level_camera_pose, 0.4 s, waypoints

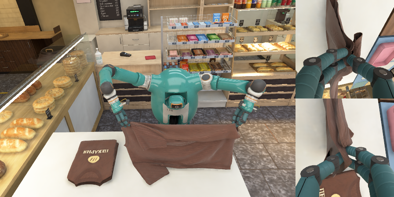R -161 725 877, 40 87 -28, -11 -26 -96, 0, tips 0 -7 146, 12 9 148, -12 7 147. L 453 731 843, -42 87 -24, 3 -26 -97, 0, tips 0 10 145, 12 -3 146, -12 -3 148. Base. Camera 1910, -3 54 84, 100 5 0
R460681469540587472489474404000t500500500i500500500m500500500 L613683461458587476503474403000t500500500i500500500m500500500 B500500500

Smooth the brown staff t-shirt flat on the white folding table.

R460681469540587472489474404001t500530481i500475487m500477488 L613683461458587476503475403000t500487494i500509496m500513493
